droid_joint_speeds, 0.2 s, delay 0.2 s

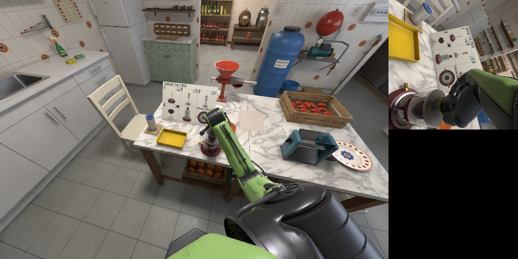R joints 18 24 106 -86 -7, 550 -368 1021, 0 -46 -89, 100 -3 1, 34, tips 17 22 124, 24 70 125, 6 71 125, -10 41 57. Torso joints 812. Base. Camera 122 -35 1566, 61 -30 -74, -44 -90 0

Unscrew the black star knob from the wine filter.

[-0.22, 0.03, 0.08, 0.43, -0.44, 0.78, 0.007, -0.069, 0.015, 0.003, 0.030, 0.004, 0.000, 0.029, 0.008, 0.000, 0.000, 0.000, 0.000, 0.000, 0.000, 0.00]
